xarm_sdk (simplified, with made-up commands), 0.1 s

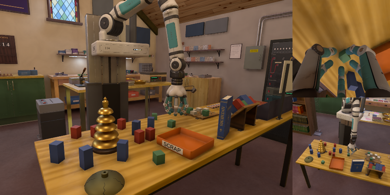R 414 259 798, 0 0 -100, 35 -94 0, 47, tips 0 -32 146, 30 -9 147, 18 25 146, -18 26 146, -30 -9 146. Camera 1189 -279 1055, -89 41 -19, 42 91 2
arm.set_servo_cartesian([414.3, 258.9, 797.6, -179.9, 0.2, 20.4])
arm.set_gripper_position(253)
arm.move_thumb(0.0, -31.7, 146.2)
arm.move_index(30.0, -9.5, 146.8)
arm.move_middle(18.4, 25.5, 146.4)
arm.move_ring(-18.1, 25.6, 146.4)
arm.move_little(-29.7, -9.3, 146.3)

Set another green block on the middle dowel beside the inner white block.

arm.set_servo_cartesian([420.0, 235.8, 785.6, -179.9, 0.2, 21.2])
arm.set_gripper_position(255)
arm.move_thumb(0.0, -31.0, 146.1)
arm.move_index(29.9, -9.5, 146.8)
arm.move_middle(18.5, 25.5, 146.3)
arm.move_ring(-18.0, 25.9, 146.3)
arm.move_little(-29.5, -9.2, 145.8)
